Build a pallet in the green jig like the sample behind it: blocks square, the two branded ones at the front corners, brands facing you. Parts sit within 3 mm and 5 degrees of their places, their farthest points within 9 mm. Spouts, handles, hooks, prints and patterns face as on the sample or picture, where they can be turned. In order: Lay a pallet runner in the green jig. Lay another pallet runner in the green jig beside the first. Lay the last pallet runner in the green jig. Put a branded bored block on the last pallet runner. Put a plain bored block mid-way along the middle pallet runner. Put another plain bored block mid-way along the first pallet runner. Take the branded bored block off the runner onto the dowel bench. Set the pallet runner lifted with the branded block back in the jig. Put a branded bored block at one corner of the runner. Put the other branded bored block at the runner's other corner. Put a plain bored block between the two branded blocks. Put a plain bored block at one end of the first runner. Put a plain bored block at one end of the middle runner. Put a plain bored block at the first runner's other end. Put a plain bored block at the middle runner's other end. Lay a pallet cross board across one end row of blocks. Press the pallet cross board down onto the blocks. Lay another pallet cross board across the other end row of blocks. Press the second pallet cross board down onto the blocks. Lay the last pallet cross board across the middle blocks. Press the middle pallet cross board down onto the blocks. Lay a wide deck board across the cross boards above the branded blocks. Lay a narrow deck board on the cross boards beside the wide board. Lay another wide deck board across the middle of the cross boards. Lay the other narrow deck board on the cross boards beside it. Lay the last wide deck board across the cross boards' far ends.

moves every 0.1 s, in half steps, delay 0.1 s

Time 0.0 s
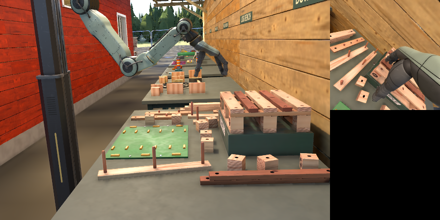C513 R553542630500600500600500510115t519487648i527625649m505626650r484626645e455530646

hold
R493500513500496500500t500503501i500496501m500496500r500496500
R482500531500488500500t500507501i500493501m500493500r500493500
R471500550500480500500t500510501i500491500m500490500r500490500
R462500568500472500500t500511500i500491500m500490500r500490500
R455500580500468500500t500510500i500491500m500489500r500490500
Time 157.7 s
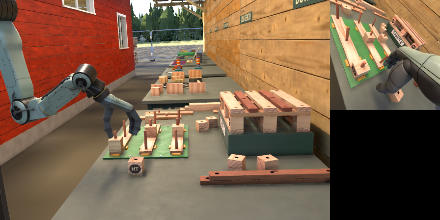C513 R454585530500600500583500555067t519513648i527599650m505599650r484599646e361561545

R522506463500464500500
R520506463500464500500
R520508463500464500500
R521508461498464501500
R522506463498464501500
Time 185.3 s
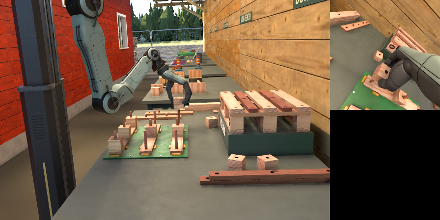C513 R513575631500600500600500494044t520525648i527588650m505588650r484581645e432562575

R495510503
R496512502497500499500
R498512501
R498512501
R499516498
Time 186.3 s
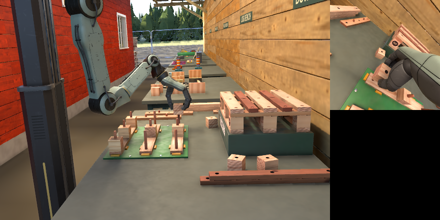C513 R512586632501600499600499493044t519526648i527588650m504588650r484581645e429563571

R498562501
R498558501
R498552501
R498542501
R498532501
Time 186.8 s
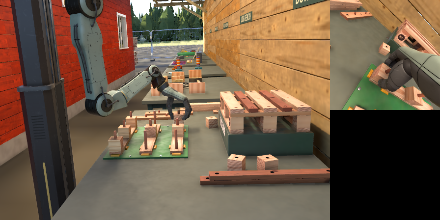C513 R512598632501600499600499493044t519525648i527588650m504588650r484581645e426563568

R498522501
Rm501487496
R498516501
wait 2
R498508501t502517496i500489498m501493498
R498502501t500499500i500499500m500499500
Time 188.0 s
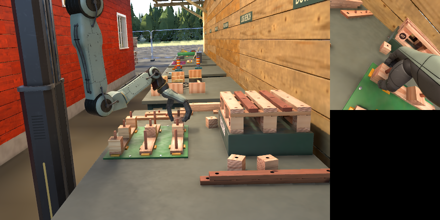C513 R512598632500600499600500493049t519523648i527591650m504591650r484583645e426563568

R501466502500510500500t501490500i500508500m500508500r500512500
R504468505500520500500t501490500i500510500m501509500r500515500
R505474506500526500500t501494500i500505500m501505500
R505480506500530500500t500498500r500506500
R508486507500534500500
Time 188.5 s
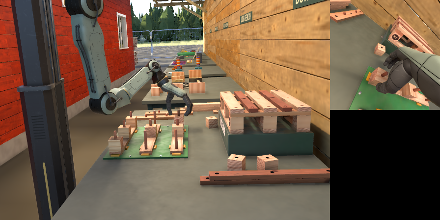C513 R513590633500600499596499473069t519512648i527600650m505600650r484599645e431562575

R508488507500534500500
R508490507500534500500
R512490507500534500500
R519490506500534500500
R527490505502534499500
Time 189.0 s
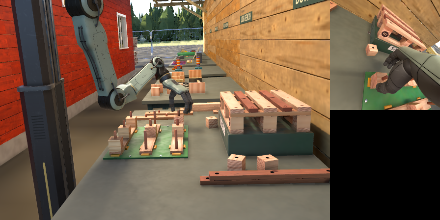C513 R517587635501600500582499442069t519512648i527600650m505600650r484600645e439560585

R534490506503534496500
R546490504504532494500
R557490503505532493500
R567488500508532494500
R574488501508532494500
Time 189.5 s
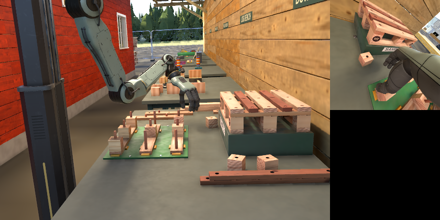C513 R531584636506600504559500419069t519512648i527600650m505600650r484600645e451554595

R574490501506532495500
R572494502505534497500
R568504502503534501500
R559516502500532504500
R543528501497526508500
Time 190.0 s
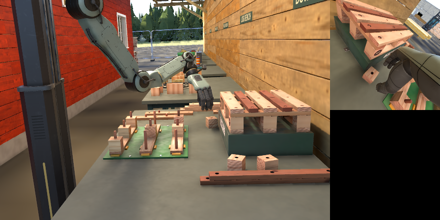C513 R550585637507600505530502405069t519512648i527600650m505600650r484600645e469542606

R530536501495520509500
R516536501497514508500
R505528502496508506500
R500518500497504504500
R498508501499502503500
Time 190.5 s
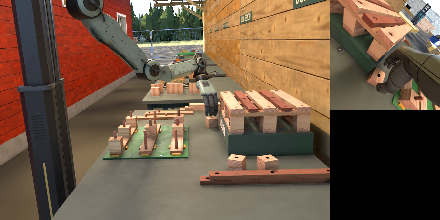C513 R554593637501600500518500402069t519512648i527600650m505600650r484600645e478532611

R500504500
hold
hold
hold
R500512500
R500528500
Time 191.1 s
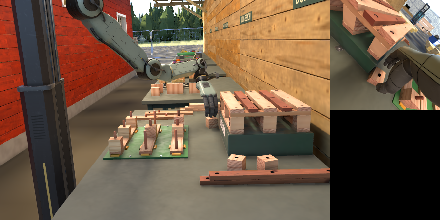C513 R554594637500600500517500402069t519512648i527600650m505600650r484600645e479532611

R500536500
R500538500t500503501i500499500m500498500r500498500
R499532498t500507501i500495500m500494500r500495500
R499522498t500510500i500492500m500491500r500492500
R500512500t500511500i500490500m500490500r500490500
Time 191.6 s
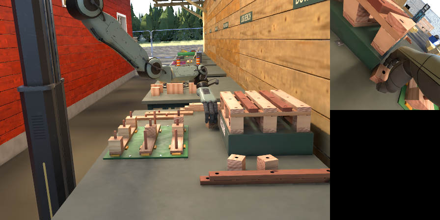C513 R554604636500600500517500402060t519517649i527597650m505596650r484596645e480531612

R500506500t500510500i500489500m500490500r500489500
Rt500510500i500489500m500490500r500489500
Rt500504499i500497499m500498499r500496500
Rt502519495i500491497m500495497
Rt503533491i500484496m500492497
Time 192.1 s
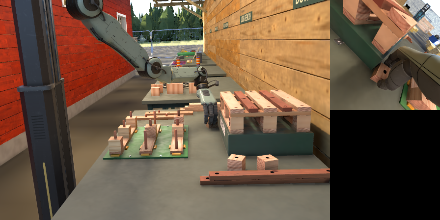C513 R554605636500600500517500402046t519523649i527588650m505588650r484583645e480530612

R498496501t503535490i500481496m500490497
R495480503500494500500t503535489i500478495m500487496r500499500
R487464506500488500500r500498500
R478458509500482500500t502534490
R467458510500474500500
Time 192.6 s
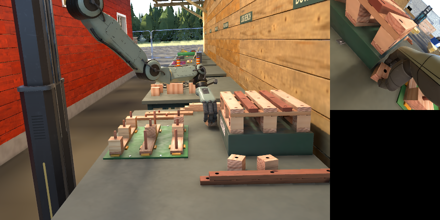C513 R552599638500600500524500403044t520526648i527589650m505589650r484582645e475536610

R461460512500468500500
R458462514498466501500
R458464514498464501500
R456464515500464500500
R453464512500466500500
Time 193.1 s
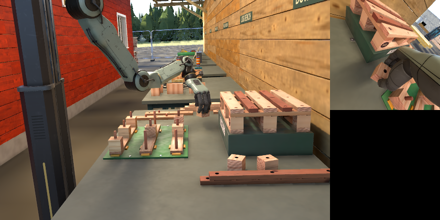C513 R541588641500600500553500415044t520526649i527589650m505589650r484582645e461547604

R449464509500464500500
R445466505500464500500
R439466499500466500500
R430466494499466498500
R423466489501464497500
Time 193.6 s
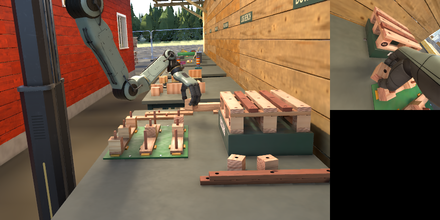C513 R526578643501600500579500438044t520526649i527589650m505589650r484582645e447555595

R418466482501464497500
R413468478501466497500
R413468478501466497500
R412470479501464497500
R409474478501464497500
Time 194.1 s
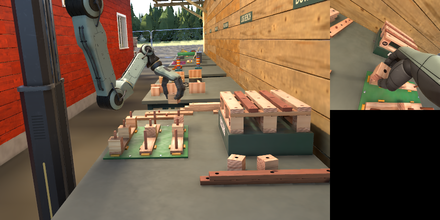C513 R502569638505600502595496469044t520526649i527589650m505589650r484582645e431562579

R409484478500466500500
R427508482497474504500
R447534488495484507500
R471542496495494509500
R491536500497500508500
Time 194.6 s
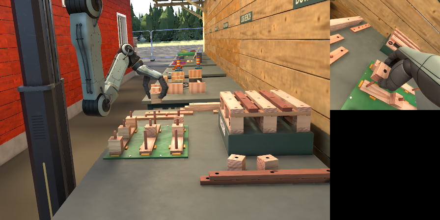C513 R482570633503600501600497493044t520526649i527589650m505589650r484582645e422563565

R500524500
R500514500499500503500
R499506498499500503500
R500502500
hold
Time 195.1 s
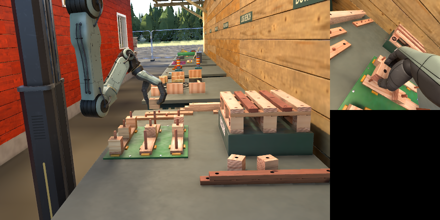C513 R482575632500600500600500492044t520526649i527589650m505589650r484582645e422563564

hold
hold
R497504499
R496510500502498499500
R496514502
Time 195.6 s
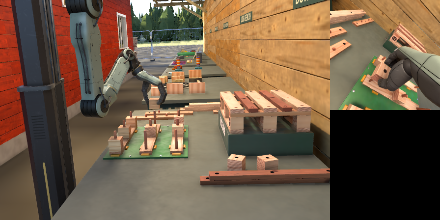C513 R481576633500600500600500492044t520526649i527589650m505589650r484582645e422563563

R498512501
R500512500
R500516500
R500520500
R499526498
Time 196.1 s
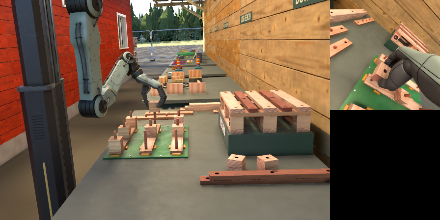C513 R481580633500600501600500493044t519526649i527589650m505589650r484582645e421563560

R498542501
R499554503
R498560501
R500562500
R500558500
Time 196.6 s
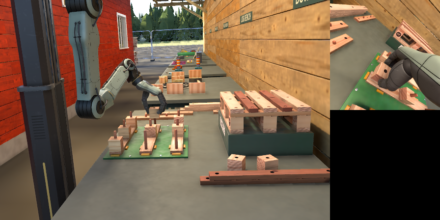C513 R481590633500600501600500493044t519526649i527589650m505589650r484582645e419563556

R498552501
R498540501
R500530500
R500522500
hold
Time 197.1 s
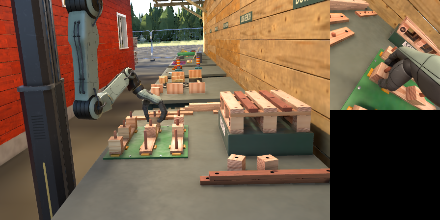C513 R481599633500600501600500493044t519526649i527588650m505589650r484582645e418563553

R498514501
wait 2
R500508500t501517496i500489498m501493499
R500502500t500500501i500499500m500499500
R498502501t500499500i500501500m500501500r500501500
R498500501
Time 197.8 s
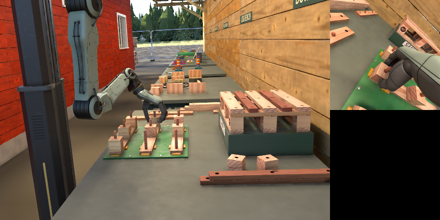C513 R481599633500600501600500493047t519524649i527589650m505590650r484582645e418563553

R497496499t500500499i500501500m500501500r500502500
R500488500r500502500
R500470500t500495500i500504500m500504500r500506500
R502450499t501491500i500508499m500509499r500512500
R504432494t501490501i500510500m500510500r500514500
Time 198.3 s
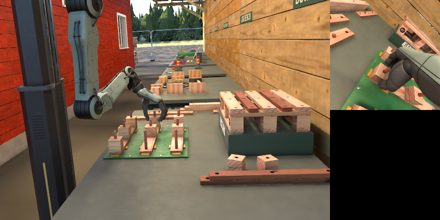C513 R481594633500600501600500493054t519521648i527594650m505594650r484587645e418563555

R506418486t501493500i500505500m500505500r500510500
R516416465t500497500i500501500
R530426443i500498500m500498500
R538452428i500499500
R543476419
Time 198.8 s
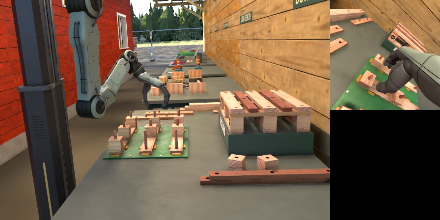C513 R486573623500600501600500493068t519513649i527600650m505600650r484599645e418563558

R542494417
R538504423
R538510428
R537512430
R536510433499500498500
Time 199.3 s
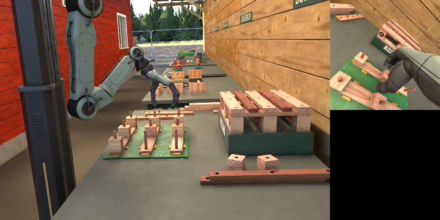C513 R497573602499600501600501493068t519513649i527599650m505600650r484600645e409562555

R535510431499498498500
R535510431
R534510434499498498500
R536510433
R537510430497498499500
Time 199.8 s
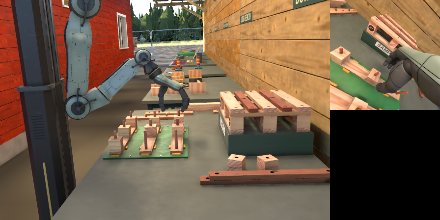C513 R507575583499600502600501496068t519513649i527599650m505600650r484600645e406562560

R536510429497496499500
R537512426499494498500
R541510424499494498500
R543512419497494499500
R545512411497494499500
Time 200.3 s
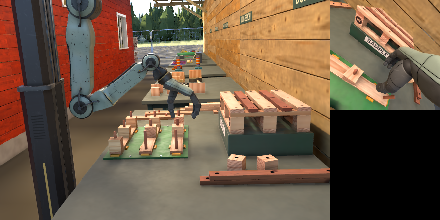C513 R518578562500600501600500501068t519513649i527599650m505600650r484600645e415563565

R548512407500494500500
R547514406500494500500
R550514406497492499500
R553512409497492499500
R558512414497494499500
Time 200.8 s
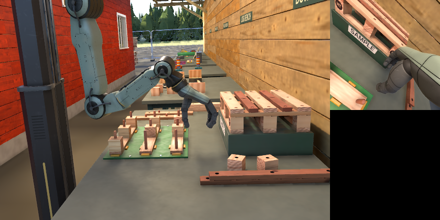C513 R531582536500600501600500508068t519513649i527599650m505600650r484600645e434563558

R564512417497494499500
R570512421499492498500
R575512425499492498500
R580512432497494499500
R584512439497494499500
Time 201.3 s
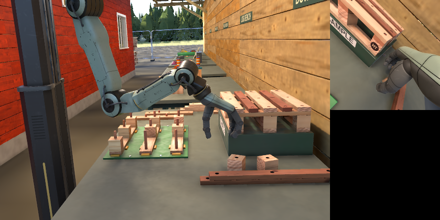C513 R551586513500600501599500516068t519513649i527599650m505600650r484600645e455556544

R585512447499494498500
R584512452499494498500
R579512457497494499500
R573512462497494499500
R561514470498496496500
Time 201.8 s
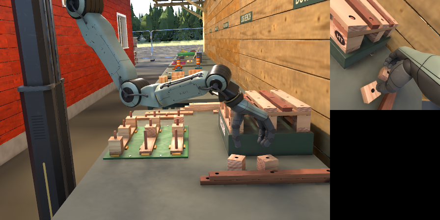C513 R573589498499600501597501522068t519513649i527599650m505599650r484600645e475542531

R544518481498498496500
R528518489499498498500
R516512497
R506508499
R503504501
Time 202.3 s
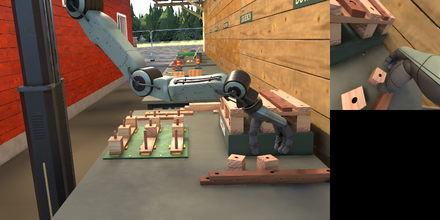C513 R582593493500600500597500524068t519513649i527599650m505599650r484600645e481536527

R501502502
hold
hold
R501514502
R503528501
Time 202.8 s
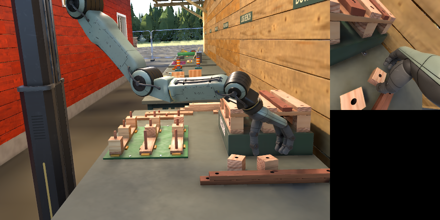C513 R582595494500600500597500524068t519513649i527599650m505599650r484600645e481536527

R502536499
R500538500497498499500t500502500i500498500m500498500r500498500
R498532501t500505500i500495500m500495500r500495500
R500522500500500500500t500509500i500492500m500492500r500492500
R500512500t500510500i500490500m500490500r500490500
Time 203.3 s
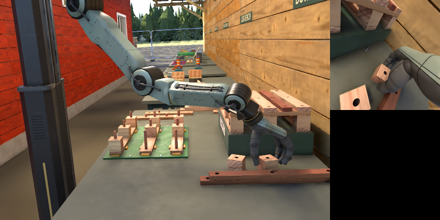C513 R583604494500600500597500525058t519517649i527594650m505595650r484595645e482535526

R500506500t500511500i500489500m500489500r500489500
Rt500510500i500489500m500489500r500489500
Rt500504499i500498499m500499499r500496500
Rt501518496i500492498m500497498
Rt503532491i500485496m501493497r500502500
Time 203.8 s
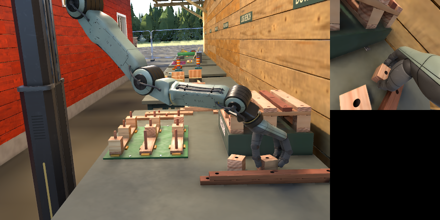C513 R583605494500600500597500525046t519523649i527588650m505588650r484583645e482535526

R500498500t503534491i500481496m501490497
R496482506500502500500t503534490i499478495m500487497
R489466514500506500500r500497500
R482460527500508500500
R475456535500512500500m501487496
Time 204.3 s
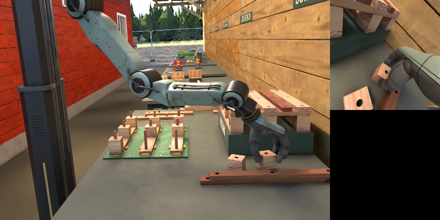C513 R580599497500600500598500521044t520525648i527588650m505588650r484582645e478540530

R469456542500514500500
R464456549500516500500
R463458552501518502500
R465462546501516502500
R472468538501514502500
